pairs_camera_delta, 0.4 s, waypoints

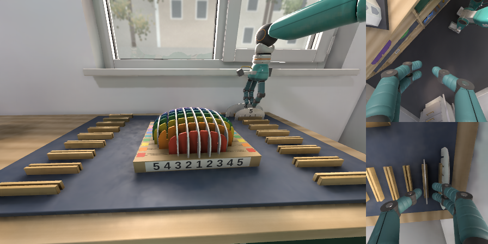R 290 -84 545, 0 91 41, -4 -41 91, 20, tips 0 -19 146, 12 18 147, -12 18 147. L -497 -5 -134, -4 92 40, 73 30 -62, 20, tips 0 19 145, 12 -18 147, -12 -18 147. Base. Head -21 21. Camera 206, 0 -93 -36

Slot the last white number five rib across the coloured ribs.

R: position x=+0 y=+16 z=+5 rotation rx=+0.2 ry=-0.2 rz=+0.5 grip=-13 thumb thumb_x=+0 thumb_y=+8 thumb_z=+0 index index_x=+0 index_y=-8 index_z=+0 middle middle_x=+0 middle_y=-8 middle_z=+0 | L: position x=+0 y=+0 z=+0 grip=+1 thumb thumb_x=+0 thumb_y=+0 thumb_z=+0 index index_x=+0 index_y=+0 index_z=+0 middle middle_x=+0 middle_y=+0 middle_z=+0 | base forward=+0 left=+0 turn_left=+0.0 | head pan=+0.1 tilt=+0.0
